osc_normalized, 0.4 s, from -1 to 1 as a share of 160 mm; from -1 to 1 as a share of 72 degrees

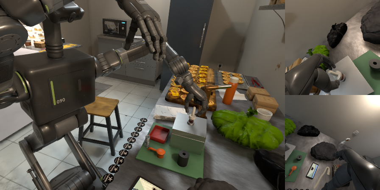R 435 45 501, 0 0 -100, 100 0 0, 96, tips 15 -12 123, 21 106 124, 4 106 125, -13 107 122, -28 104 102. L 513 360 190, 0 0 -100, -94 -34 0, 38, tips 15 -20 125, 24 -72 126, 7 -73 125, -10 -41 66, -22 -39 59. Base. Camera 716 -326 606, -53 71 -46, 78 62 7

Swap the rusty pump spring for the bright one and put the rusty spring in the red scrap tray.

[0.000, 0.000, 0.000, 0.000, 0.000, 0.000, -1.00, 0.000, 0.000, 0.000, 0.000, 0.000, 0.000, 0.000, 0.000, 0.000, 0.000, 0.000, 0.000, 0.000, 0.000, 0.000, -0.005, 0.001, -0.128, 0.000, 0.000, 0.000, 0.50, 0.001, -0.031, 0.000, 0.000, 0.048, 0.000, 0.000, 0.036, 0.000, 0.000, 0.000, 0.000, 0.000, 0.000, 0.000, 0.000, 0.000, 0.000]
